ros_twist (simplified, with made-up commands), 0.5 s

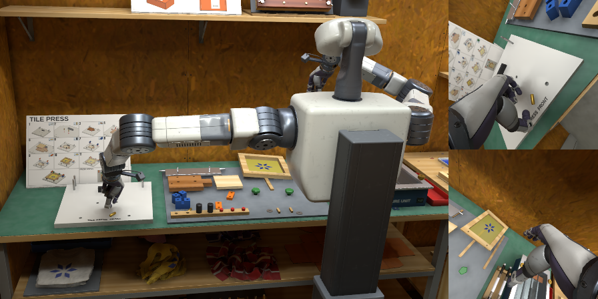R 612 -125 405, 0 0 -100, 100 0 0, 96, tips 15 -12 123, 21 106 124, 4 106 125, -13 107 122, -28 104 102. L 419 670 60, -9 30 -95, -95 25 17, 23, tips 16 -20 107, 17 -73 108, 7 -43 74, -10 -40 66, -22 -39 60. Base. Camera -1130 549 869, 92 -17 -36, -17 -99 4

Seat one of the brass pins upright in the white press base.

right_twist: {linear: {x: 0.000, y: 0.000, z: 0.000}, angular: {x: 0.00, y: 0.00, z: 0.00}}
right_gripper: {position: 0.096}
right_thumb: {thumb_x: 0.000, thumb_y: 0.000, thumb_z: 0.000}
right_index: {index_x: 0.000, index_y: 0.000, index_z: 0.000}
right_middle: {middle_x: 0.000, middle_y: 0.000, middle_z: 0.000}
right_ring: {ring_x: 0.000, ring_y: 0.000, ring_z: 0.000}
right_little: {little_x: 0.000, little_y: 0.000, little_z: 0.000}
left_twist: {linear: {x: 0.003, y: -0.001, z: -0.005}, angular: {x: 0.42, y: 0.04, z: 0.55}}
left_gripper: {position: 0.015}
left_thumb: {thumb_x: 0.000, thumb_y: -0.002, thumb_z: -0.001}
left_index: {index_x: 0.001, index_y: 0.006, index_z: -0.001}
left_middle: {middle_x: 0.000, middle_y: 0.000, middle_z: 0.002}
left_ring: {ring_x: 0.000, ring_y: 0.002, ring_z: 0.002}
left_little: {little_x: 0.002, little_y: 0.000, little_z: 0.000}
cmd_vel: {linear: {x: 0.000, y: 0.000}, angular: {z: 0.000}}
